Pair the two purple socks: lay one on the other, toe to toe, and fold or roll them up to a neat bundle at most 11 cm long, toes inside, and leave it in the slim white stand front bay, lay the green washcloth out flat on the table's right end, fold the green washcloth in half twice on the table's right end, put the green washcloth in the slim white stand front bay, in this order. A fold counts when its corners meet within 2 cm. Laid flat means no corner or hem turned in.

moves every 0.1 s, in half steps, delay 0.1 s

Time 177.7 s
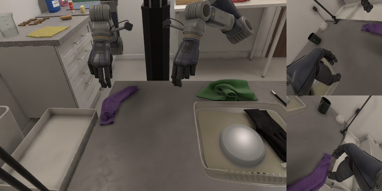C537 R461591400500600501496501400047t515516624i523578625m506578625r490540566l479539560e455591483 L528593397500600500544500590036t515478624i524428625m506428626r490459566l479461559e600573458

hold
hold
R498514499t500502500i500499500m500498500
R496534495t500505500i500496500m500495500
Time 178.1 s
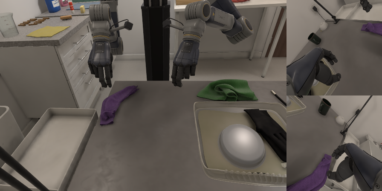C537 R461591400500600500496500400047t515516624i523578625m506578625r490540566l479539560e455591483 L528593397500600500544500590036t515478624i524428625m506428626r490459566l479461559e600573458

R494562490t500505500
R494584486498500499500t500505500i500496500m500495500
R495588484t500504500i500496500m500496500
R496580487498502499500i500496500
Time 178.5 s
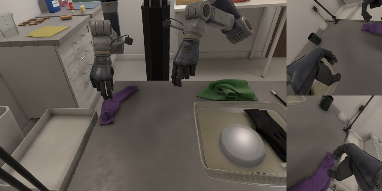C537 R460606397500600500496500400037t515521624i523573625m506573625r490540566l479539560e455592489 L528593397500600500544500590036t515478624i524428625m506428626r490459566l479461559e600573458

R497560492t500504499i500499500
R499538497t501508499i500497500m500496499r500500499l500500499
R500528500t500501500i500503501m500502500
R500524500t500486501i500513501m500514501l500499500
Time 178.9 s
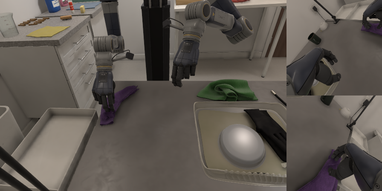C537 R460618395500600500495500400027t516527624i523570625m506569625r490540566l479539559e456593494 L528593397500600500544500590036t515478624i524428625m506428626r490459566l479461559e600573458

R498516499t499475501i500521500m500522501r500500501l500500501
R499508497t500478500m500519500r500500501l500500501
R500502496m500511499
R500500496m500506500
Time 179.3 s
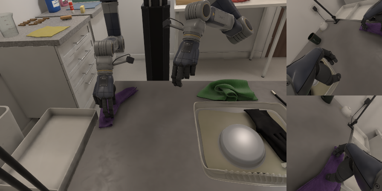C537 R460621394500600500495500400070t515505625i523590625m506589626r490540566l479539560e456593495 L528593397500600500544500590036t515478624i524428625m506428626r490459566l479461559e600573458

R500500496m500504500
R498500495m500503500
R498500495
R500500496
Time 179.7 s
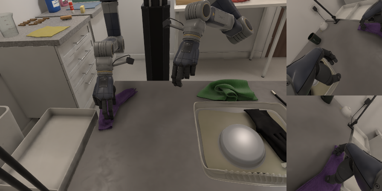C537 R460621393500600500496500400075t515502624i523591625m506593625r490540566l479539560e456593493 L528593397500600500544500590036t515478624i524428625m506428626r490459566l479461559e600573458

R500500496
R500500496m500500499
R498500495m500499500
R498498495
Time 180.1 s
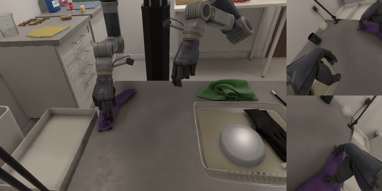C537 R460621391500600500496500400075t515502624i523591625m506593625r490540566l479539560e455593492 L528593397500600500544500590036t515478624i524428625m506428626r490459566l479461559e600573458

R498498495
R500496496t500499500i500502500m500501500
R500486496m500501500
R500474500t500506500i500495500m500496500
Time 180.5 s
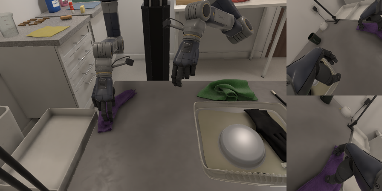C537 R459621390500600500495500400076t515502624i523592625m506593625r490540566l479539560e455592491 L528593397500600500544500590036t515478624i524428625m506428626r490459566l479461559e600573458

R504460513500508500500t500512500i500488500m500488500
R510452532500518500500t500515500i500493500m500493500r500500498l500500499
R520458558500532500500t500502500m500498500r500501500l501500500
R523466573500540500500t500499500i500499500m500499500l501500500
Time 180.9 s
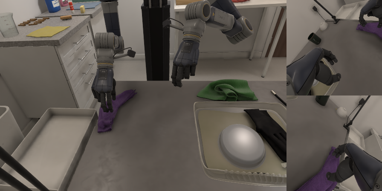C537 R461612394500600499486499401056t515513624i523584625m506584625r490540566l479539559e456592491 L528593397500600500544500590036t515478624i524428625m506428626r490459566l479461559e600573458

R520476562500534500500t501513499i500491500m500491499r500500499l500500499
R513486540500524500500t500502500i500497500m500497500r499500500l499500500
R506494519503512499500t500508500i500496500m500496500
Rt499494500i500502500m500501501r500500501l500500501
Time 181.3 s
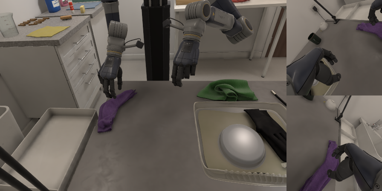C537 R465607406500600499464499407046t516518624i523579625m506580625r490540565l478539559e456593498 L528593397500600500544500590036t515478624i524428625m506428626r490459566l479461559e600573458

R499500502
hold
R500500504500502500500t500501500i500497500m500497500
R505500512499510502500t501508500r500500499l501500499
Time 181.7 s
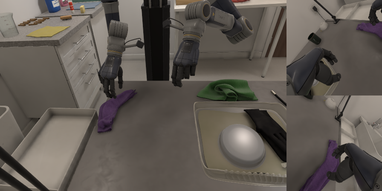C537 R465607406501600500463500407052t515514624i523580625m506580625r490540566l478539560e456593497 L528593397500600500544500590036t515478624i524428625m506428626r490459566l479461559e600573458

R512502524500520500500t500503500r499500500l501500500
R522508541500536500500t500509499i500496499m500495499r500500499l500500499
R529512553500550500500t500498500i501500500m500499500r500500501l500500501
R530522554500548500500i500501500m500501500
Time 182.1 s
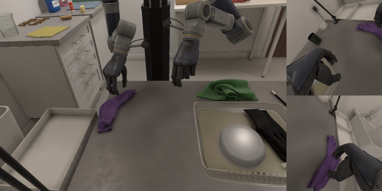C537 R469609412500600500444500417040t515521624i523575625m506575625r490540566l479539559e456593499 L528593397500600500544500590036t515478624i524428625m506428626r490459566l479461559e600573458

R525534547500540500500
R518542530500524500500m500501500
R509544514r500500499
R503540506l500500499
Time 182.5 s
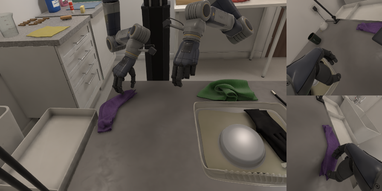C537 R474617420500600499426499433045t515517624i523577625m506577625r490540567l479539560e455593502 L528593397500600500544500590036t515478624i524428625m506428626r490459566l479461559e600573458

R501532503
R499522502
R499512502t500504500i500496500m500496500
R499512502503500499500t500505500i501496500
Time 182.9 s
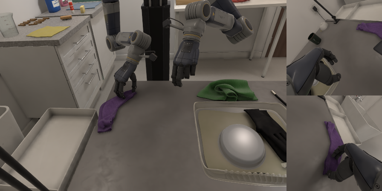C537 R474622421500600498426499433045t515517624i523576625m506576625r490540566l478539559e454593504 L528593397500600500544500590036t515478624i524428625m506428626r490459566l479461559e600573458

Rm500496500
Rt500504500i500496500m500496500
Rt500504500i500496501m500496501
hold
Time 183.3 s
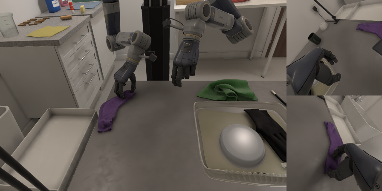C537 R474622420500600498426498433036t516522624i524573625m506572624r490540566l478539559e454593504 L528593397500600500544500590036t515478624i524428625m506428626r490459566l479461559e600573458

Rt499504500i500496500m500496501
Rt499504500i500494500m500496500
Ri500494500m500495500
R501512507t500504500m500496500
